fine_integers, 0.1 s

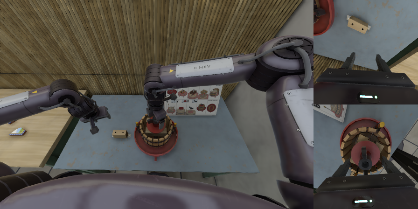R 419 42 241, 1 0 -100, -83 -56 0, 94. L 403 345 223, 31 14 -94, -42 91 0, 62. Base. Camera 131 10 733, 62 6 -78, 10 -99 0
41850,4194,24057,-27756,14678,-74,9444,40310,34530,22256,-6058,27343,1026,6181,0,0,0

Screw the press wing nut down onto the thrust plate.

41829,4207,24037,-27756,14666,-81,9651,40307,34539,22254,-6057,27340,1043,6181,-4,6,3
